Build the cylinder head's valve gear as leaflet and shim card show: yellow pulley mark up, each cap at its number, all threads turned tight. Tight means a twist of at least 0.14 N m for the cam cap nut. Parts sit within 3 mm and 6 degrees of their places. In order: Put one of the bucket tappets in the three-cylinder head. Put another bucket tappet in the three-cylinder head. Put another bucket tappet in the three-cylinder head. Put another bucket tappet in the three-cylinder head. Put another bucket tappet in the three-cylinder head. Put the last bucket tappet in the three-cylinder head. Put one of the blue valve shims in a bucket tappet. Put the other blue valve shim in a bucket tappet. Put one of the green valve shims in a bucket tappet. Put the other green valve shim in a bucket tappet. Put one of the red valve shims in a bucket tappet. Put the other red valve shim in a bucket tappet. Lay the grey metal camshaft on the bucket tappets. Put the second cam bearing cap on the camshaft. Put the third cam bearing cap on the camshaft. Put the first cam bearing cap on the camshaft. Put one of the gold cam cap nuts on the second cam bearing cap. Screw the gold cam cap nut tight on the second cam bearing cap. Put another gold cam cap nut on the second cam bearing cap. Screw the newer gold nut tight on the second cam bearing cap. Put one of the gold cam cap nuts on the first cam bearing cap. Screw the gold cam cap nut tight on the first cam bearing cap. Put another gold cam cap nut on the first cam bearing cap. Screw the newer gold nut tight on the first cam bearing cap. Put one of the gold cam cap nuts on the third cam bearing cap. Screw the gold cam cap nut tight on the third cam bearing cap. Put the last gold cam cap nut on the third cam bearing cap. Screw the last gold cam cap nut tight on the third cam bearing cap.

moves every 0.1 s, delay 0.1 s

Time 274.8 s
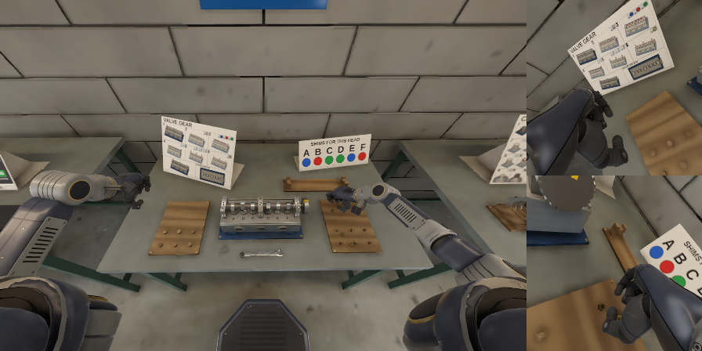C549 R581675356500600500437500578011t517529606i518565608m506544574r490540566l479539559e613598265 L399625333500600500502500400020t517478606i517428608m506457574r490460566l478461560e381594233 E500549

R500506499
hold
hold
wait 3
R499499499
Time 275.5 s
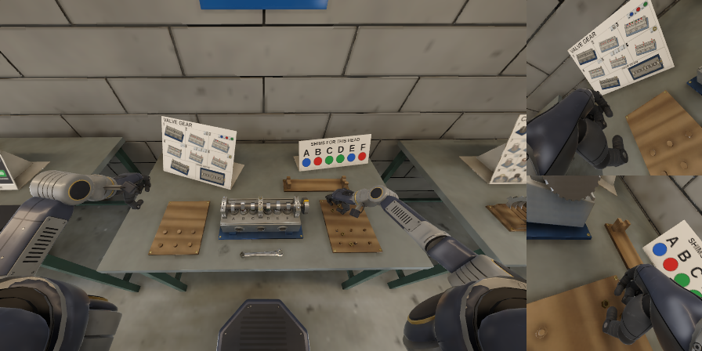C549 R581678356500600500437500578011t517529606i518565608m506544574r490540566l479539559e611601265 L399625333500600500502500400020t517478606i517428608m506457574r490460566l478461560e381594233 E500549

hold
hold
hold
R500504499500501500500
R499507499500503500500
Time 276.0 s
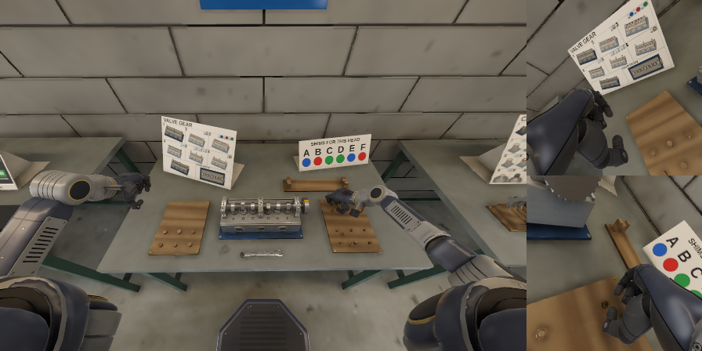C549 R581678356500600500437500578011t517529606i518565608m506544574r490540566l479539559e611601265 L399625333500600500502500400020t517478606i517428608m506457574r490460566l478461560e381594233 E500549

R499509499499503500500
R499510499500502501500
R500511499
R500510499
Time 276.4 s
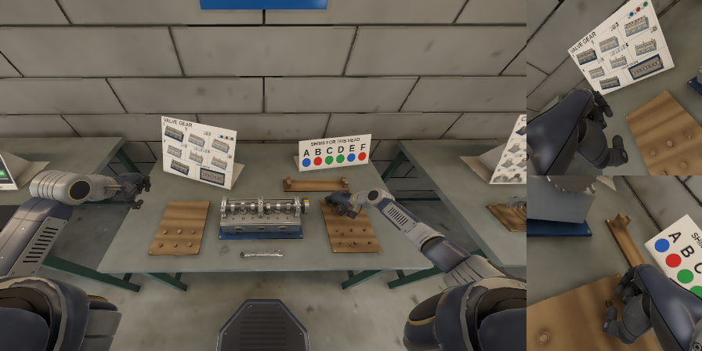C549 R581682356499600500440500580011t517529606i518565608m506544574r490540566l479539559e610603266 L399625333500600500502500400020t517478606i517428608m506457574r490460566l478461560e381594233 E500549

R499505499
R500501499
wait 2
Rt500505500i500496500
hold
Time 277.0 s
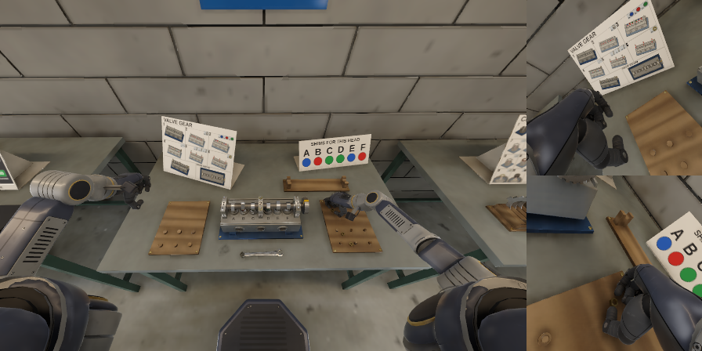C549 R581685356499600500440499580010t517529606i518565607m506544574r490540566l479539559e609605266 L399625333500600500502500400020t517478606i517428608m506457574r490460566l478461560e381594233 E500549

Ri500496500
Ri500496500
Ri500496501
Rt500502500i500496501
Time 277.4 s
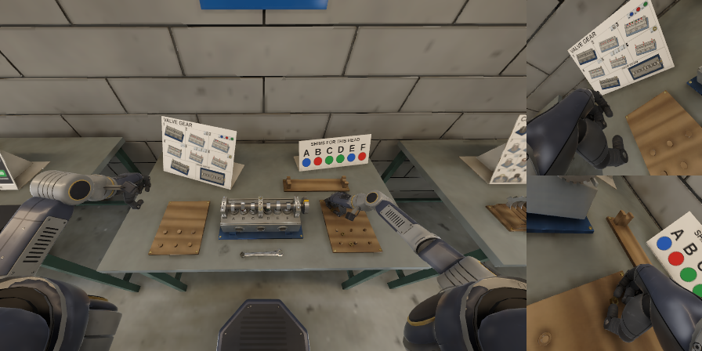C549 R581685356499600500440499580003t517534606i518561607m506544574r490540566l479539559e608605266 L399625333500600500502500400020t517478606i517428608m506457574r490460566l478461560e381594233 E500549

Rt500499499i500500499
Rt501502498i501498498m500500498r500500498l500501498
Rt501504497i501496497m500500497r500500497l501500497
Rm500500497r500500497l501500497
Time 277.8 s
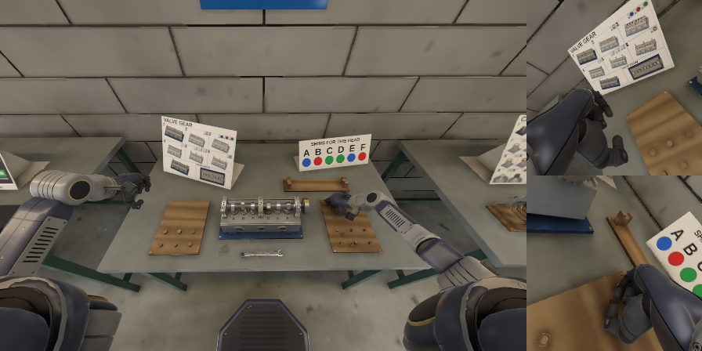C549 R581685356499600500440499580003t517533606i518559607m506544573r490540565l479539559e608605266 L399625333500600500502500400020t517478606i517428608m506457574r490460566l478461560e381594233 E500549

R500497499t500505499i500495499m500500497r500500497l501501497
R500492499m500500497r500500497l501500498
R500485499i501494498m500500497r500500497l500500498e508489501
R498480499t500506497m500500497r500500497l500500498
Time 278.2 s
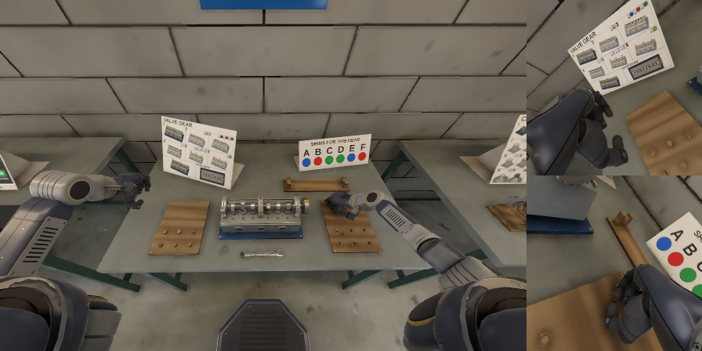C549 R581683356499600500440500580002t518534606i518559607m507544569r490540561l479540555e609604265 L399625333500600500502500400020t517478606i517428608m506457574r490460566l478461560e381594233 E500549

R492474498
R483468496i501494497m500500497r500501497l500501498
R475464495
R469462495e511477506
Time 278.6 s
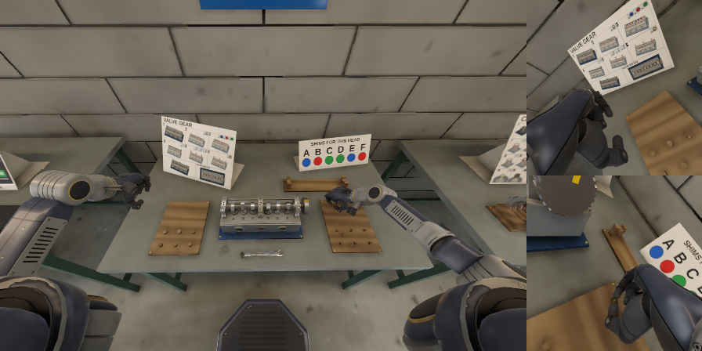C549 R577672355499600500440499580002t517535606i518558608m507544566r490541558l479540553e614598264 L399625333500600500502500400020t517478606i517428608m506457574r490460566l478461560e381594233 E500549

R466462494t501506498m500501498r499501499l500501499
R465462494
R466462494499500500500
R467463494r500501499
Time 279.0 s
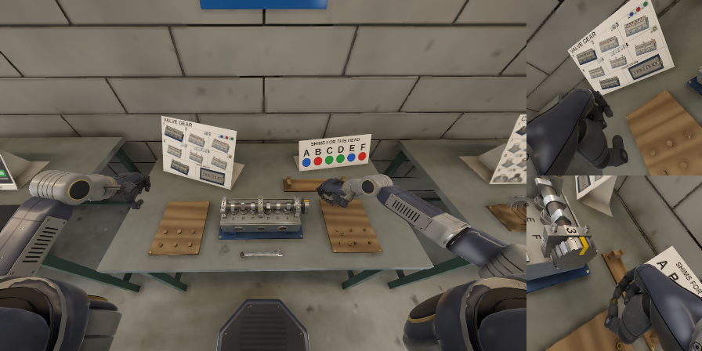C549 R563656353500600500440500580002t518535606i518558608m507545563r490542556l478541551e618588267 L399625333500600500502500400020t517478606i517428608m506457574r490460566l478461560e381594233 E500549

R470468494e500482515
R476475495
R478483496
R476491496
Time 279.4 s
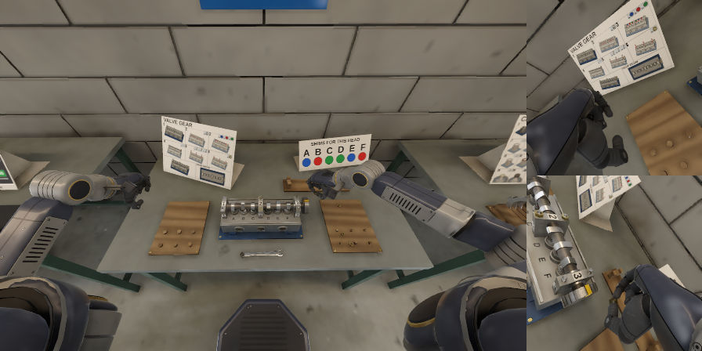C549 R550642351500600500440500580002t518535606i518558608m507545563r490542556l478541551e618581273 L399625333500600500502500400020t517478606i517428608m506457574r490460566l478461560e381594233 E500549

R468496494
R458498493
R451498492e481505528
R449498491e477505530
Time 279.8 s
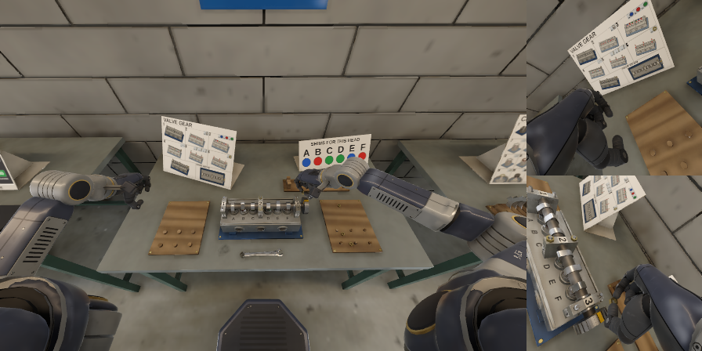C549 R535639349500600499440500580002t518535606i518558608m507545563r490543556l478541551e614582280 L399625333500600500502500400020t517478606i517428608m506457574r490460566l478461560e381594233 E500549

R449498491e473507530
R450498491501500500500e469508530
R450499491e466508529
R450499491e462507528
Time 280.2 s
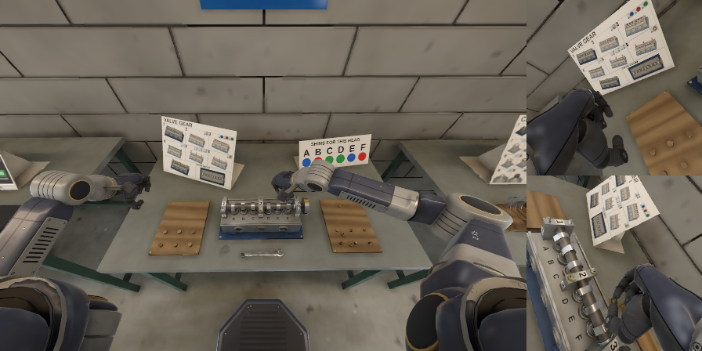C549 R513639345500600500440500580002t518535606i518558608m507545563r490543556l478541551e602584293 L399625333500600500502500400020t517478606i517428608m506457574r490460566l478461560e381594233 E500549

R450498492e460505526
R450498491e457504524
R450499491e455503521
R450499491e454500519
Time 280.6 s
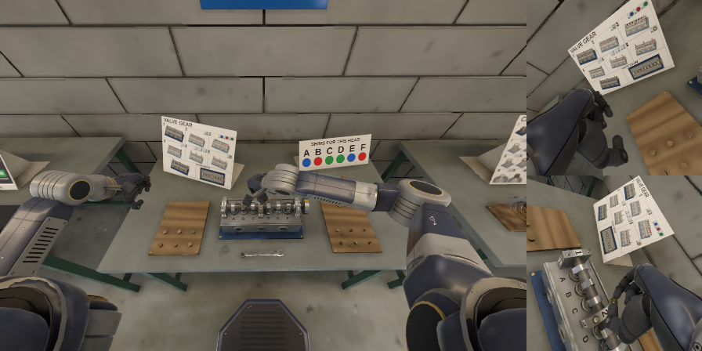C549 R491638341500600500440500580002t518535606i518558608m507545563r490543556l478541551e585587305 L399625333500600500502500400020t517478606i517428608m506457574r490460566l478461560e382594233 E500549

R452498492
R455499492
R462503493
R474510495
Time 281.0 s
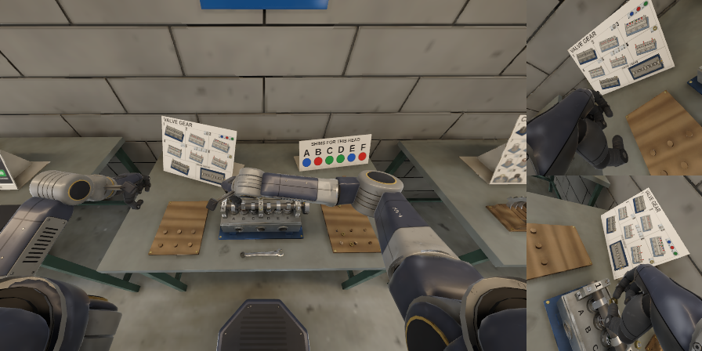C549 R469638338500600500440500580002t518535606i518558608m507545563r490543556l478541551e565587311 L399625333500600500502500400020t517478606i517428608m506457574r490460566l478461560e382594233 E500549

R486515497e485504500
R495517498
R500513499
hold
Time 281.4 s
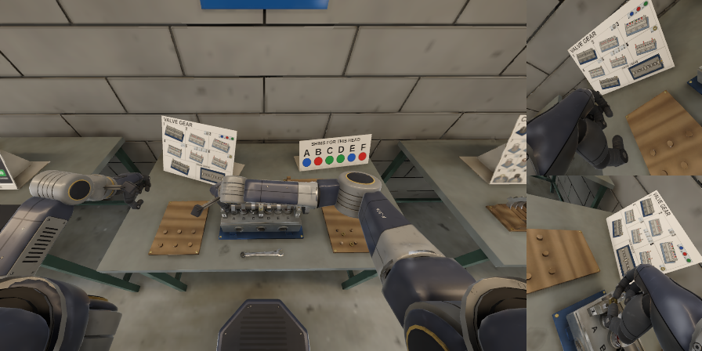C549 R461644337500600500440500580002t518535606i518558608m507545563r490543556l478541551e557589312 L399625333500600500502500400020t517478606i517428608m506457574r490460566l478461560e382594233 E500549

hold
hold
R501503498
R502506497
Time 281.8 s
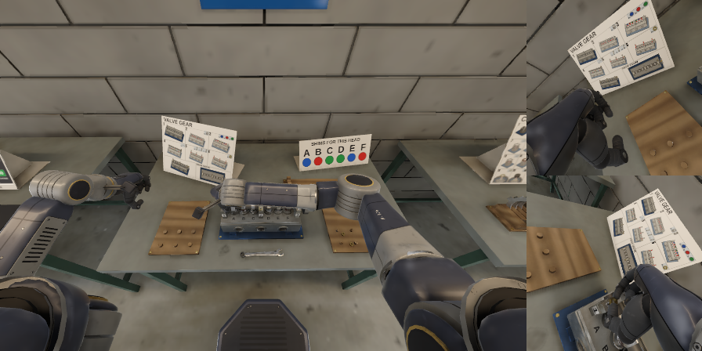C549 R461646337500600500440500580002t518535606i518558608m507545563r490543556l478541551e557590311 L399625333500600500502500400020t517478606i517428608m506457574r490460566l478461560e382594233 E500549

R502507498
R502506499
R501504499
hold
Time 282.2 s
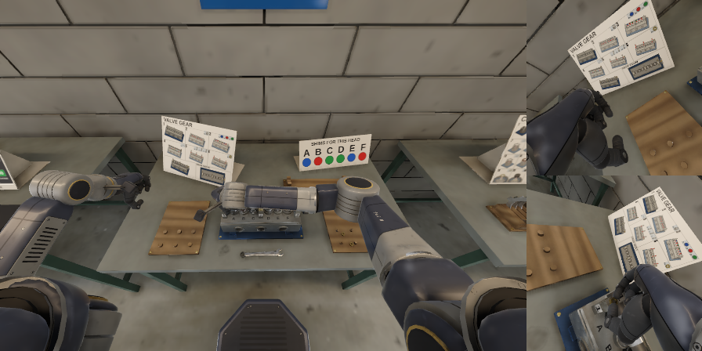C549 R461648336500600500440500580002t518534606i518558607m507545563r490543556l478541551e557591311 L399625333500600500502500400020t517478606i517428608m506457574r490460566l478461560e382594233 E500549

hold
Rt500504498i501495498
Rt500501499i500498499
Rt500499500i500501500
Rt500498500i500503500
Rt500496501i499504500
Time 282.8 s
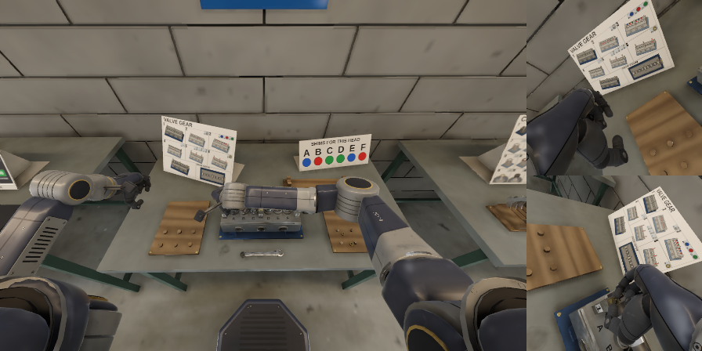C549 R461649336500600500440500580003t518533606i518559607m507545563r490543556l478541551e557592311 L399625333500600500502500400020t517478606i517428608m506457574r490460566l478461560e382594233 E500549

Rt500496501i499504500
Rt500498500m500500501r500500501l500500501
Ri500502500m500499505r500500503l500500503
R501499498500499500500m500498507r500499504l500499503
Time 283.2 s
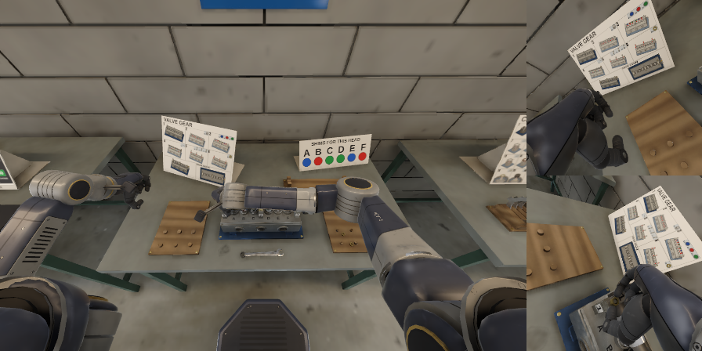C549 R461649336500600500440500580009t518530606i518563607m507545564r490542557l478541552e557592310 L399625333500600500502500400020t517478606i517428608m506457574r490460566l478461560e382594233 E500549

R501497498500495500500m500499507r500498506l501498505
R500495499500491500500m500500506r500499504l500499503
R500496499500489500500r500500503l500500503
R500498498500490500500r500500502l500500502
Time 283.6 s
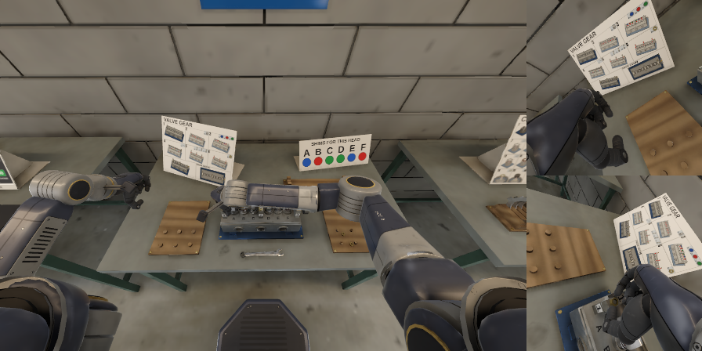C549 R461648336500600500433500574009t518530606i518564607m507543572r490541563l478540557e558591311 L399625333500600500502500400020t517478606i517428608m506457574r490460566l478461560e382594233 E500549

R500499491500494500500m500500501r500500502e503496501
R501500486r500500502e502498500
R509500497l501500501
R516500513r500499501
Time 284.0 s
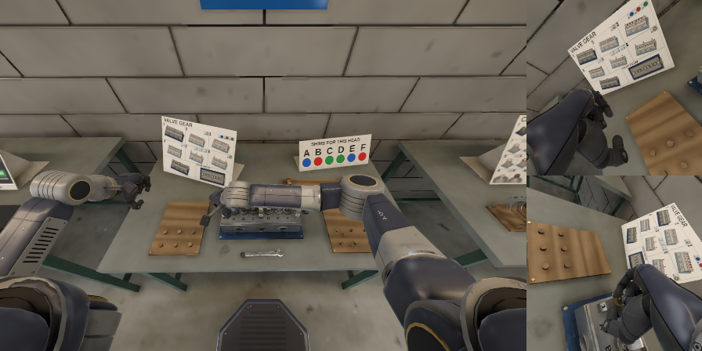C549 R461649333500600500427500568009t518530606i518564607m507543574r490541565l478540558e559590311 L399625333500600500502500400020t517478606i517428608m506457574r490460566l478461560e382594233 E500549

R509500522
R496499518l500499501
R483499499
R481500483
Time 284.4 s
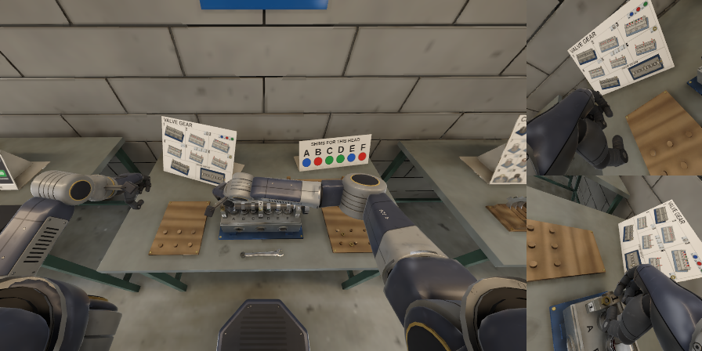C549 R461648340500600500427500569009t518530606i518564607m507543574r490540566l479539560e559589311 L399625333500600500502500400020t517478606i517428608m506457574r490460566l478461560e381594233 E500549

R492499476e496502500
R503499476t507501500e509502499
R517500498e517500498
R521500514500500500500e517498499
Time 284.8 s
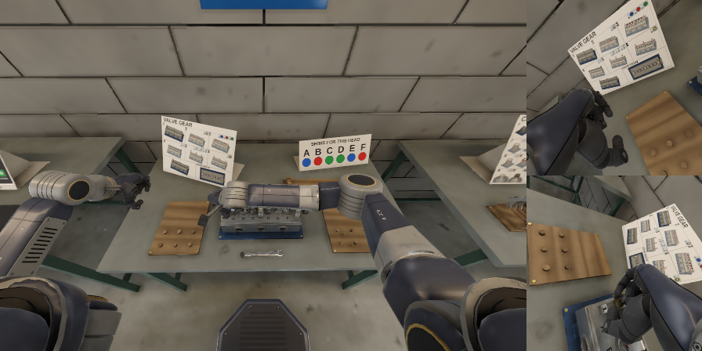C549 R461648333500600500427500568009t517529606i518564607m507543574r490540566l479539560e558590311 L399625333500600500502500400020t517478606i517428608m506457574r490460566l478461560e382594233 E500549

R510500521e504496501
R498501520e490496503
R483500499e481498503
R480499483
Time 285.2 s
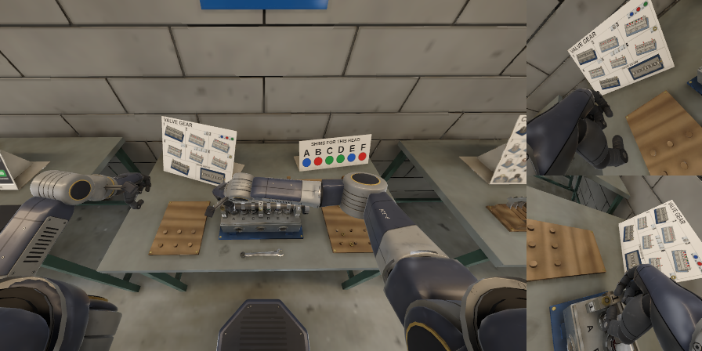C549 R461649340500600500427500568009t518530606i518564607m507543574r490540566l479539560e559588311 L399625333500600500502500400020t517478606i517428608m506457574r490460566l478461560e381594233 E500549

R491498476
R504498477
R518499499
R521500515
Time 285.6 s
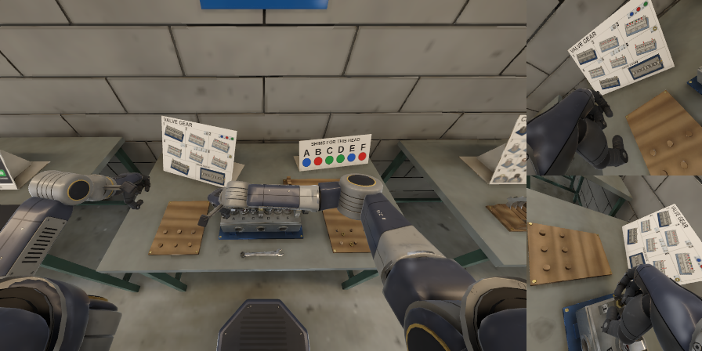C549 R461648333500600500427500568010t518529606i518564607m507543574r490540566l479539560e559590311 L399625333500600500502500400020t517478606i517428608m506457574r490460566l478461560e382594233 E500549

R510501521
R495500517e488493504
R482499498
R480499482
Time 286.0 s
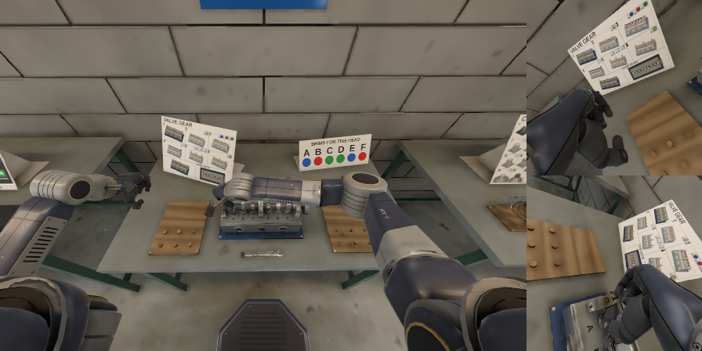C549 R461648340500600500427500568009t518529606i518564607m507543574r490540566l479539560e559589311 L399625333500600500502500400020t517478606i517428608m506457574r490460566l478461560e381594233 E500549

R492499476
R504500476
R517500498
R520500514e517496500
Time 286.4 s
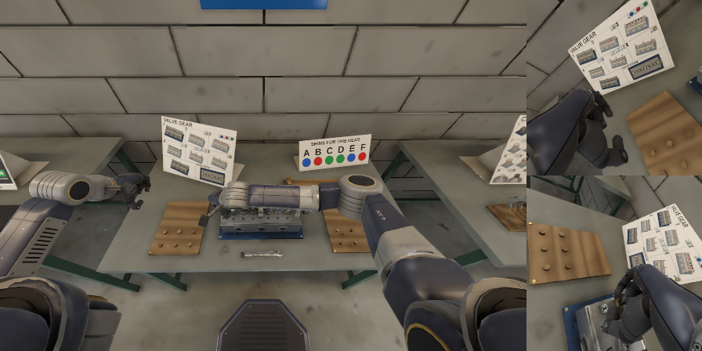C549 R461649333500600500427500568010t518529606i518564607m507543574r490540566l479539560e558590311 L399625333500600500502500400020t517478606i517428608m506457574r490460566l478461560e382594233 E500549

R510500522
R498500520
R483499499
R481499483
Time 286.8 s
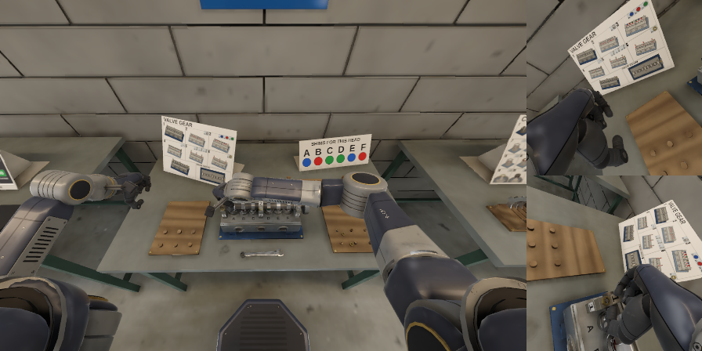C549 R461649340500600500427500568009t518529606i518564607m507543574r490540566l479539560e559588311 L399625333500600500502500400020t517478606i517428608m506457574r490460566l478461560e381594233 E500549

R492499476
R503499476e508502498
R517500498t503501499e517498499
R520500515
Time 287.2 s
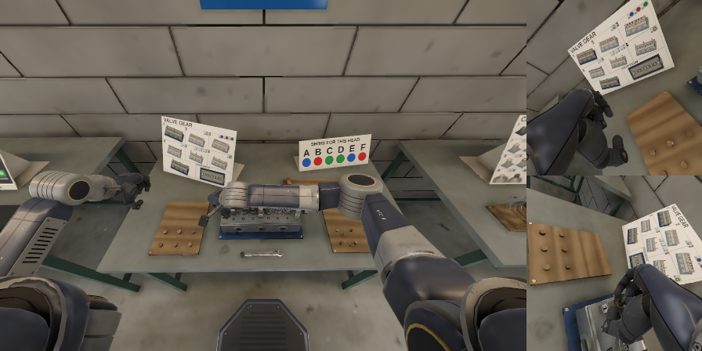C549 R461649333500600500427500568010t518529606i518564607m507543574r490540566l479539560e558590311 L399625333500600500502500400020t517478606i517428608m506457574r490460566l478461560e382594233 E500549

R510500521
R497500519t499500500i499498500
R483500499
R481499482
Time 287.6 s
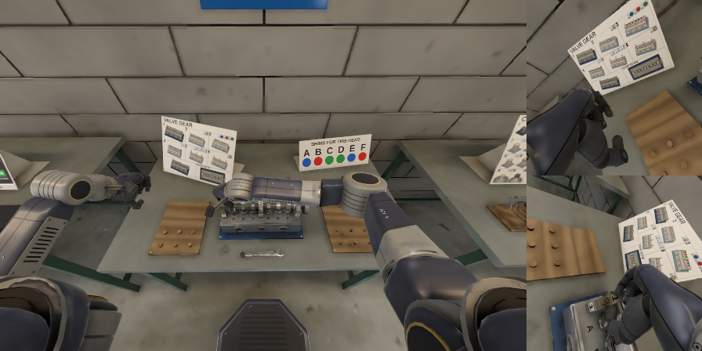C549 R461649340500600500427500568009t518530606i518565608m507543574r490540566l479539560e559588311 L399625333500600500502500400020t517478606i517428608m506457574r490460566l478461560e381594233 E500549

R492499475e495501500
R503499476t507501500
R517499498t504501500
R521500515t501500500
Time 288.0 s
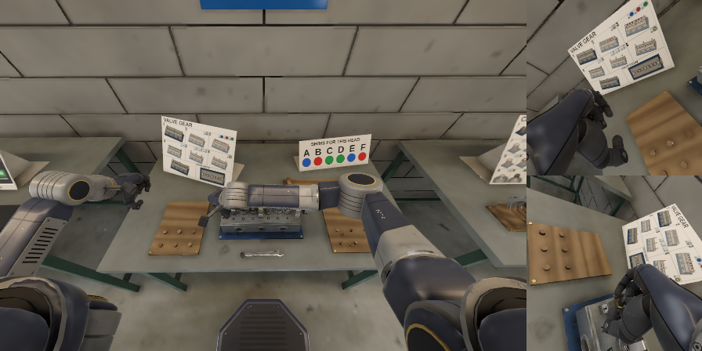C549 R461649333500600500427500568010t517529606i517565608m507543574r490540566l479539560e558589312 L399625333500600500502500400020t517478606i517428608m506457574r490460566l478461560e382594233 E500549

R510500522
R497500519i500498499
R483500499
R481499483e482500501
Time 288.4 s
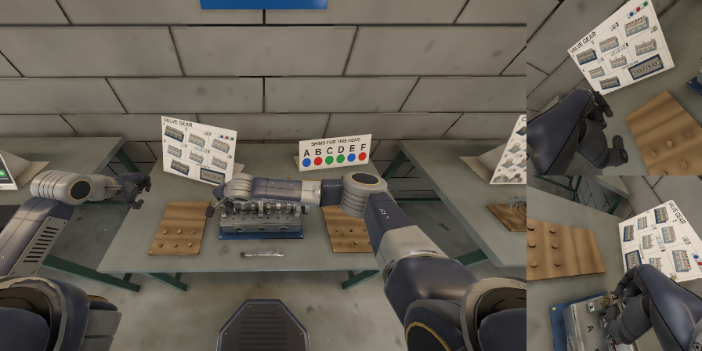C549 R461649340500600500427500568010t518529606i517565608m507543574r490540566l479539560e559589311 L399625333500600500502500400020t517478606i517428608m506457574r490460566l478461560e381594233 E500549

R492499476e496501500
R504499477t507502499e508503498
R518500499e517501498
R521500515t500501500e517498499
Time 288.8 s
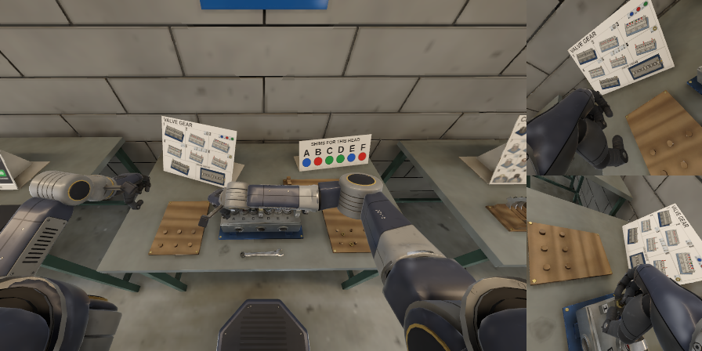C549 R461649333500600500427500568010t518529606i517565608m507543574r490540566l479539560e558589312 L399625333500600500502500400020t517478606i517428608m506457574r490460566l478461560e382594233 E500549

R510500521t499500500e504497501
R495500517e489496503
R482499499e480498503
R480499482e482501501
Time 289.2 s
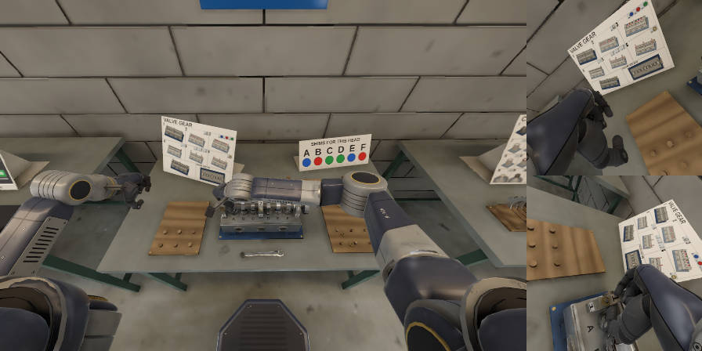C549 R461649340500600500427500568010t517529606i517565608m507543574r490540566l479539560e559588311 L399625333500600500502500400020t517478606i517428608m506457574r490460566l478461560e381594233 E500549

R492499476
R504499476t507501499
R518500498t504501499
R520500515t501500500
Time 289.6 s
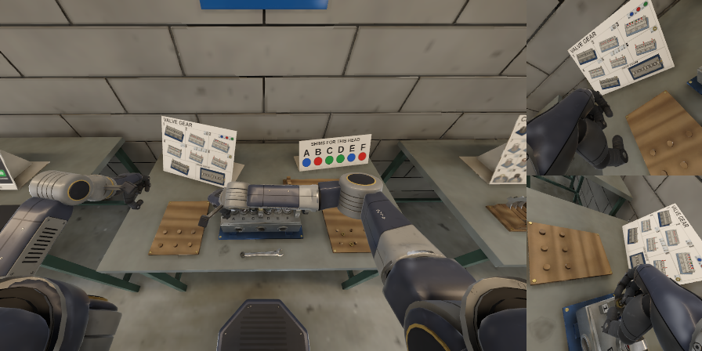C549 R461649333500600500427500568010t517529606i517565608m507543574r490540566l479539560e558589312 L399625333500600500502500400020t517478606i517428608m506457574r490460566l478461560e382594233 E500549

R510500522
R496500518e490495503
R483499499e481496503
R481499483e482500501
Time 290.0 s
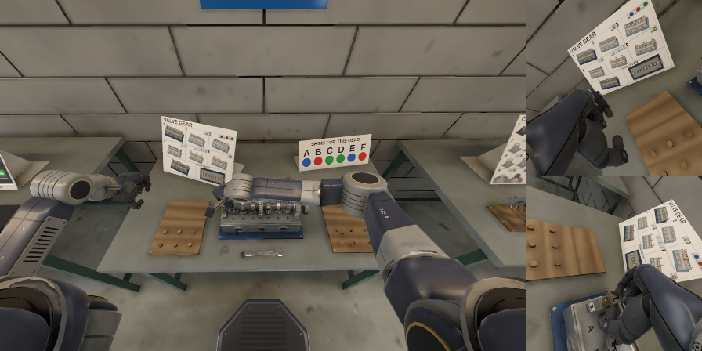C549 R461649340500600500427500568010t518529606i517565608m507543574r490540566l479539560e559588311 L399625333500600500502500400020t517478606i517428608m506457574r490460566l478461560e381594233 E500549

R492499476e495503499
R503499476t507501499e508505498
R517500498e517501498
R521500515e517498499
